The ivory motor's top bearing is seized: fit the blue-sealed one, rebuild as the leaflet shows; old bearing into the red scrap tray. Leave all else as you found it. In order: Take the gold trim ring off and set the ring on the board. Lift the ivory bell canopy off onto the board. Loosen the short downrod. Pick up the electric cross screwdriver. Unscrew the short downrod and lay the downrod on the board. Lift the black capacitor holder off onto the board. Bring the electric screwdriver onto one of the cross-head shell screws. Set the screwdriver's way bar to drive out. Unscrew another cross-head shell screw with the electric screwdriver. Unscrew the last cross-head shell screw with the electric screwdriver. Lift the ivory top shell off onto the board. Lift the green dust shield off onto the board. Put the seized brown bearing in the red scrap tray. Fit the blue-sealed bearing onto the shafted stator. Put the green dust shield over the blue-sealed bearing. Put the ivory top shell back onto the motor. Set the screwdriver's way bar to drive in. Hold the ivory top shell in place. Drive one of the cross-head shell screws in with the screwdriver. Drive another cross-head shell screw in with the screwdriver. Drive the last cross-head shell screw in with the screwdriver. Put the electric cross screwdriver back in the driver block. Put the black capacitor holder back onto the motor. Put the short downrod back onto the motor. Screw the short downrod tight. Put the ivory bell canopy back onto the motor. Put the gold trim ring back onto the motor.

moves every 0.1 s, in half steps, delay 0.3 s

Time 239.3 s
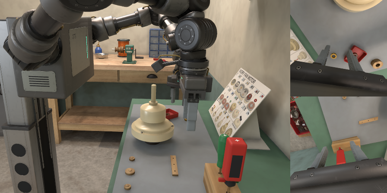C518 R527565394500600500504500600064e472484369 L541602530500600500421500561049e515498575

L546560555
L533544539
L520528526
L510512511
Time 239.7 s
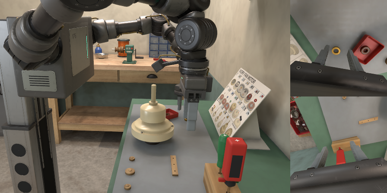C518 R527565395500600500504500600064e472483369 L552618544499600500421500561052e517513581

hold
hold
hold
hold
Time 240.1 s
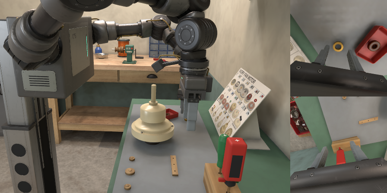C518 R527565395500600500504500600064e472483369 L555622547500600500421500561052e518516582

hold
L499500498
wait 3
L501506502
L501514502
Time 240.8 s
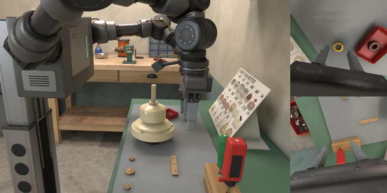C518 R527565395500600500504500600064e472483369 L555622547500600500421500561052e518516582

L501526502
L501532502
L501528502
L503518501
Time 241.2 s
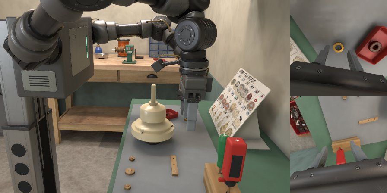C518 R527565395500600500504500600064e472483369 L555624547500600500421500561052e518517581

L500508500
hold
L500500500
L500500500500500500471
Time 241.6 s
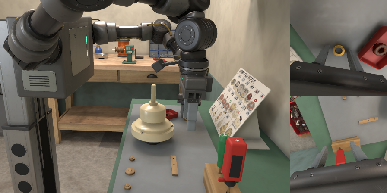C518 R527565395500600500504500600064e472483369 L556629547500600500421500561052e518521580

hold
hold
hold
hold
hold
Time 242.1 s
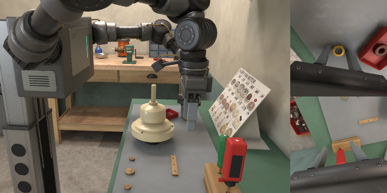C518 R527565395500600500504500600064e472483369 L555629547500600500421500561039e518522580

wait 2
L500486500
L496470497
L489448488
L479432477
L471430465
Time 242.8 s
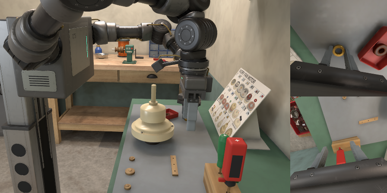C518 R527565395500600500504500600064e472483369 L555628547500600500421500561033e518521580

L461436454
L453436443
L447428435
L444424434
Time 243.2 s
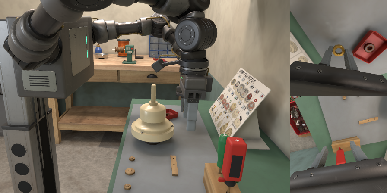C518 R527565395500600500504500600064e472483369 L552616543500600500420500561033e517512582

L442422433
L442424433
L444426434
L445424431e483442457
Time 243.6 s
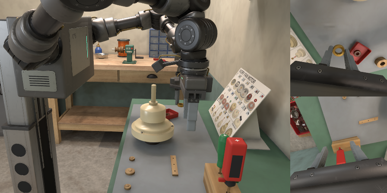C518 R527565395500600500504500600064e472483369 L542602531501600500421500561033e516502578

L443422432e480440452
L443422432
L443424432
L443424432
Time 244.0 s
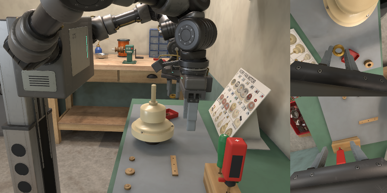C518 R527565395500600500504500600064e472483370 L530587517500600500421500561033e513491571

L444424434
L449430438
L452436444
L463452458
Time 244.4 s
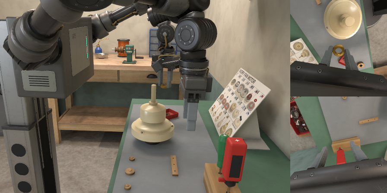C518 R527565395500600500504500600064e472483370 L519571503500600500421500561033e509480561

L478470473
L490486489
hold
L500500500
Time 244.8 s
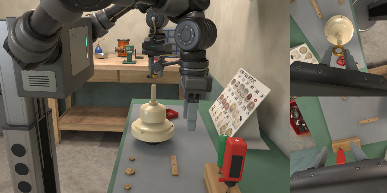C518 R527565394500600500504500600064e472483369 L509558492500600500421500561033e503471552

hold
hold
hold
L501512502
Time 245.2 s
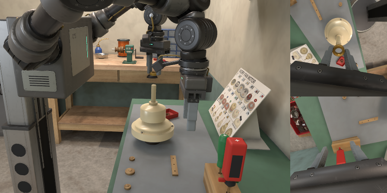C518 R527565395500600500504500600064e472483369 L508556490500600500421500561033e502470551

L501526502
L501538502
L501538502
L501534502
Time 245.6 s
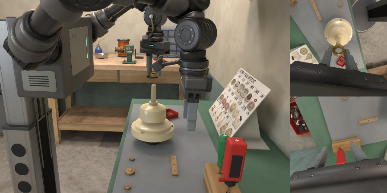C518 R527565394500600500504500600064e472483369 L508558490500600500421500561033e502471551

L500528500
L500526500
L500530500
L500544500
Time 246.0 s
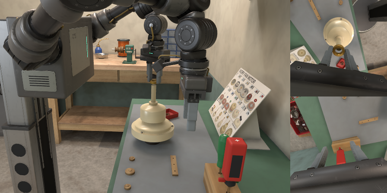C518 R527565394500600500504500600064e472483369 L508565490500600500421500561033e505475550

L498558501
L500562500e515536486
L500558500
L500542500
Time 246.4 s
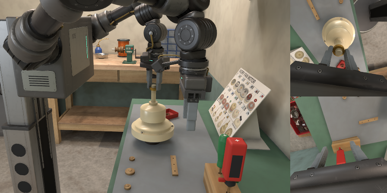C518 R527565395500600500504500600064e472483369 L508573490500600500421500561033e508480549

L498526501
L501512502
L501504502
hold
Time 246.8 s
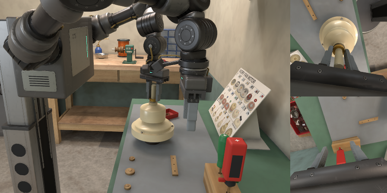C518 R527565394500600500504500600064e472483369 L508584490500600500421500561033e511488546

hold
L500500500500500500511
hold
hold
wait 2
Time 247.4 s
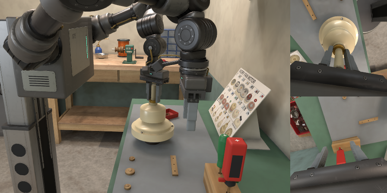C518 R527565394500600500504500600064e472483369 L508584490500600500421500561033e511488546

hold
L500494500
L500484500
L500464500
L498440501
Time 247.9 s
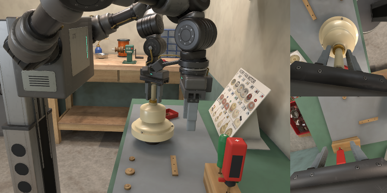C518 R527565394500600500504500600064e472483369 L508584490500600500421500561044e511488546

L498420501
L499404503
L495406516500500500507
L485422537
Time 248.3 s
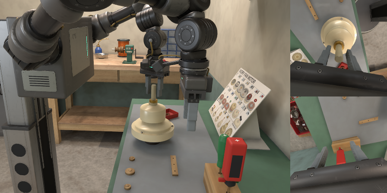C518 R527565394500600500504500600064e472483369 L508575490500600500421500561044e509484548

L475442562500500500517
L468458583e478464581
L464468592500500500509
L462472593501500502500
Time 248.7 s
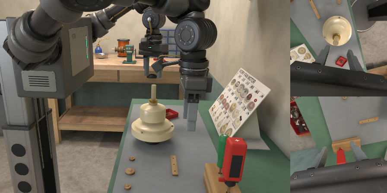C518 R527565394500600500504500600064e472483369 L505557497500600499421501561061e503470558

L464474590501500502508
R500500500 L469476581
L474482564
L481488543
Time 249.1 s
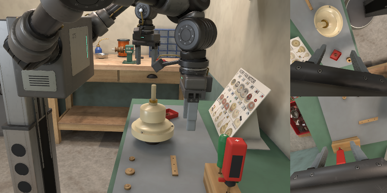C518 R527565395500600500504500600064e472483369 L499551513501600499421501561076e499466572

L489494523
L496496509
L501498502503500501503
L500500500
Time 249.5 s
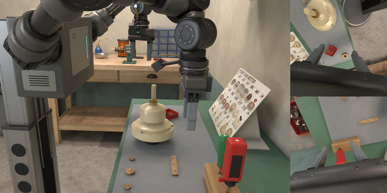C518 R527565395500600500504500600064e472483369 L494547525500600499421501561078e494464587

hold
hold
hold
hold
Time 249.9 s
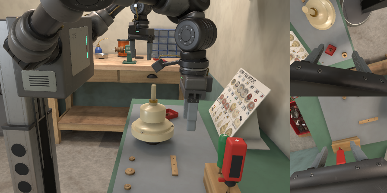C518 R527565394500600500504500600064e472483369 L494547526500600500421500561081e494464587

hold
hold
hold
hold
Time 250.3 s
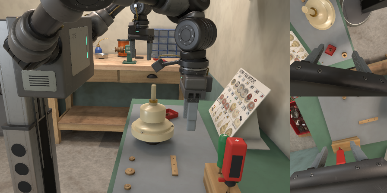C518 R527565395500600500504500600064e472483369 L494547526500600500421500561081e494464587

hold
hold
hold
hold
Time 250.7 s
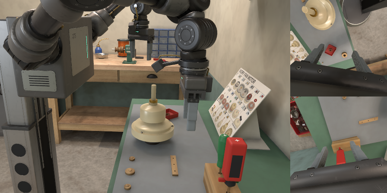C518 R527565395500600500504500600064e472483369 L494547526500600500421500561081e494464587

done
